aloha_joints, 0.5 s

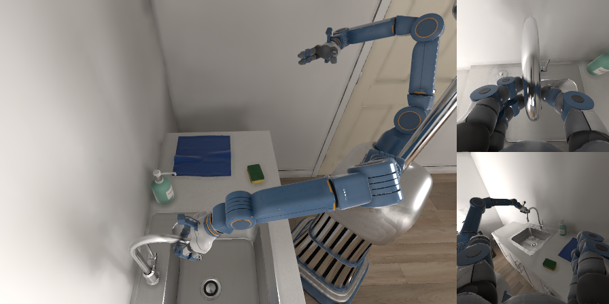R joints 10 17 8 100 64 82 -10, 444 -55 1415, -3 100 -7, 96 1 -28, 115, tips 0 -72 116, 15 70 117, -15 70 117. L joints 100 30 56 73 142 -31 -90, 327 785 1236, 48 49 -73, 71 -70 0, 19, tips 0 21 115, 16 -21 117, -15 -21 117. Torso joints 322. Camera 40 910 1919, 46 -49 -74, -73 -68 0
[1.750, 0.522, 0.974, 1.282, 2.479, -0.540, -1.579, 0.17, 0.000, 0.021, 0.115, 0.016, -0.021, 0.117, -0.015, -0.021, 0.117, 0.183, 0.298, 0.131, 1.754, 1.123, 1.438, -0.175, 1.00, 0.000, -0.072, 0.116, 0.015, 0.070, 0.117, -0.015, 0.070, 0.117, 0.322]

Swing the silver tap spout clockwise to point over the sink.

[1.953, 0.370, 1.116, 1.440, 2.597, -0.526, -1.604, 0.41, 0.000, 0.038, 0.115, 0.016, -0.036, 0.117, -0.015, -0.037, 0.117, 0.183, 0.300, 0.131, 1.752, 1.123, 1.438, -0.174, 1.00, 0.000, -0.072, 0.116, 0.015, 0.070, 0.117, -0.015, 0.070, 0.117, 0.322]
